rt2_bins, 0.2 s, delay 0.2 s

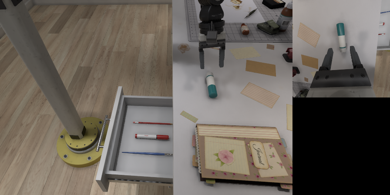R 663 -152 324, 13 -39 -91, -99 0 -14, 44. Camera 522 -651 721, -9 66 -74, 100 8 -4

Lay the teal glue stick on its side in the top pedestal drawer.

0 129 121 112 128 128 128 88
